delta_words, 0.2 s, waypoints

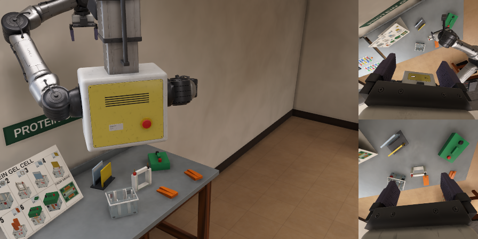R -280 709 1747, 0 100 0, 64 0 77, 94. L -436 288 1689, 0 100 1, 95 0 33, 94. Base. Camera 1069, 0 38 92, 100 -1 0

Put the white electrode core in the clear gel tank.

R right 16 down 17 near 20 ccw 16 L right 0
